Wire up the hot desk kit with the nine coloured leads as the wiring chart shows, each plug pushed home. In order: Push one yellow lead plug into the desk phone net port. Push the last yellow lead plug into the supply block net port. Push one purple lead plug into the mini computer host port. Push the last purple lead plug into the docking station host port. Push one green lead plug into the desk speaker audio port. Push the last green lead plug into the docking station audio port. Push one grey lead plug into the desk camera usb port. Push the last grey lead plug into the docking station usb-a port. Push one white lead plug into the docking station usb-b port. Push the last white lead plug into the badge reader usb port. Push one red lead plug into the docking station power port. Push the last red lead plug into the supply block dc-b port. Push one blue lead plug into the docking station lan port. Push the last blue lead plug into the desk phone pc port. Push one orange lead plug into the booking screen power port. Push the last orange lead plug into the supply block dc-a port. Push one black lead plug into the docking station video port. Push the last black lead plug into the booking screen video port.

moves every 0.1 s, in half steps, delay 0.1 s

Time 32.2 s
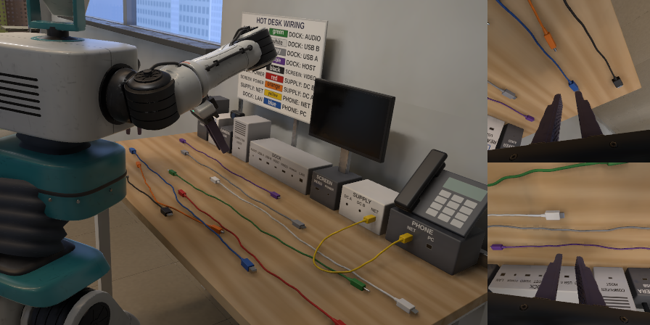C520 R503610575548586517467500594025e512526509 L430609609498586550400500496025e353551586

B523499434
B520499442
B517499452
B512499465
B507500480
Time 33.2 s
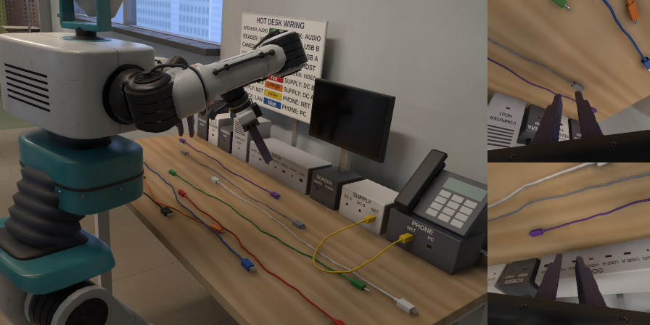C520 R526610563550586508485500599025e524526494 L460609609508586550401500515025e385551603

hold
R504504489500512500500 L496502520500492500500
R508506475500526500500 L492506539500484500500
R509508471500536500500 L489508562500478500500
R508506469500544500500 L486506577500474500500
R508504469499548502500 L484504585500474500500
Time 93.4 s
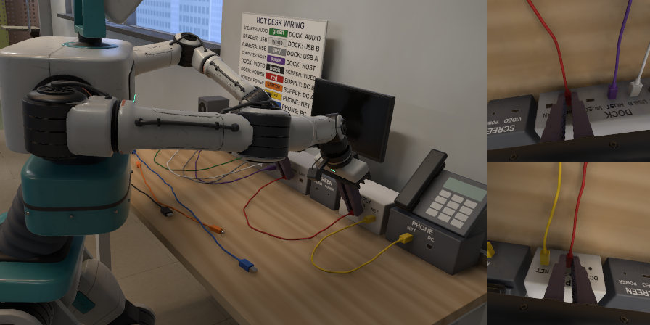C520 R579621505542586529443500582011e511551423 L542621560542586529443500582017e461537587

hold
hold
R499498497 L498498499
R494482494500502500500 L492484498500498500500
R485464487500506500500 L485464493500494500500
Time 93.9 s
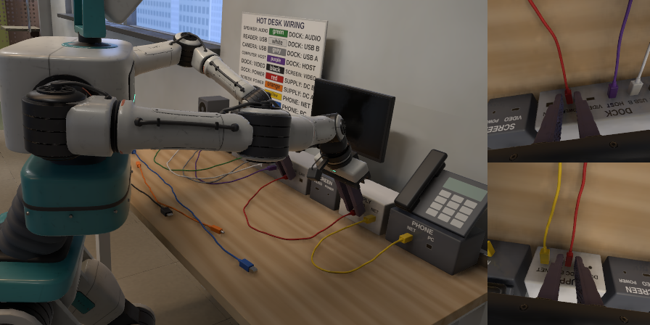C520 R579620505543586529444500583021e512550422 L541620559542585530443500582021e460537587

R473454473500520500500 L470446497500488500500
R461450457500532500505 L454442507500480500505e479466508
R442458436499538502500 L441458528500474500500
R432470416499542502500 L431482546499472502500
R428488407499544502500e496460438 L432502558499472502500
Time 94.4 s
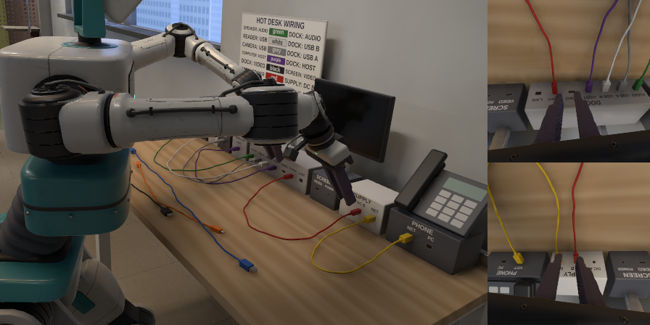C520 R566608491550585516470500595026e512538409 L528608564536585537428500570024e452532591

R425502404499544502500 L437514562500472500500
R426512402499544502500 L444514554500470500500
R430516403499544502500 L453508544501472503500
R435514411499546504500 L466500529501478503500
R441510421497546503500 L476498518499486502500
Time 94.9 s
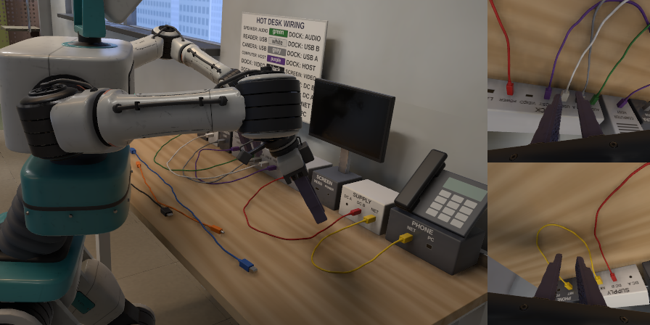C520 R546610465552586496511498599026e511533395 L514610578526586545413500549026e443534597

R449506434497544501500 L489498509500492500500
R460502448499542502500
R472498462499534504500
R482498476497524501500
R491500489498514499500
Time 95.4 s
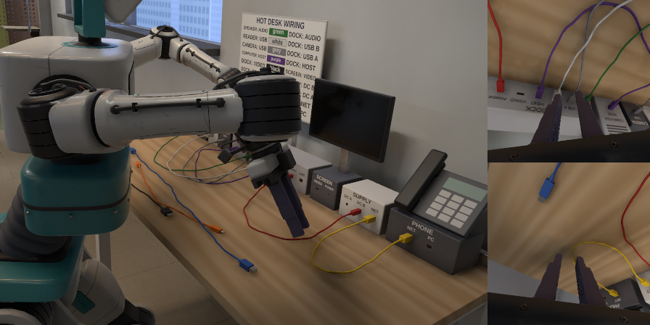C520 R537610452546586478543499590026e511533395 L512610579524586546411500546026e442534597

R495500496499504502500
R498500499
hold
B500500501
B500500508
B500500520
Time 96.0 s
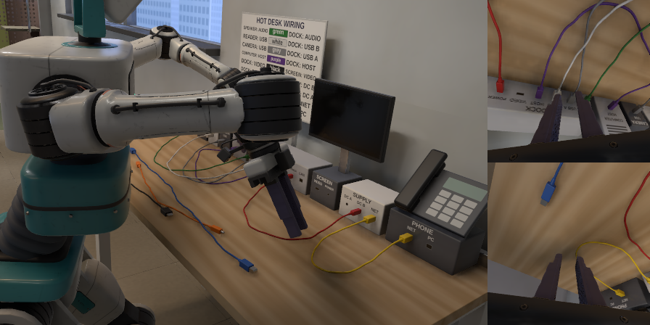C520 R536610452545586478545500589026e511534396 L512610579524586546411500546026e441534597

L497500501 B500500535
R501500503 B500500548
B500500558
R499500502 L499500502 B500500565
B500500570
